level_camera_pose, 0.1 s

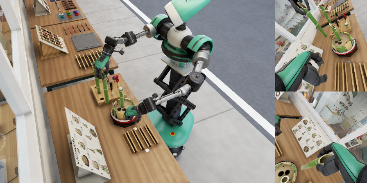R -210 849 1068, 1 100 0, -65 0 -76, 19, tips 14 28 124, 23 61 126, 6 63 125, -10 42 56, -22 42 51. L -25 1000 849, -2 100 0, 86 2 -51, 37, tips 15 -21 124, 24 -73 125, 7 -72 125, -10 -40 66, -21 -39 60. Base. Camera 1241, 0 67 74, 100 0 0
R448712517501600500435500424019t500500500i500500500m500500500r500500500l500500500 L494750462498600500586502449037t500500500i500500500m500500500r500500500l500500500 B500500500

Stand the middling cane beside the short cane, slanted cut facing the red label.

R460715510501600500441500419004t502521493i498489496m500491496l501499501 Li500501500r499500499
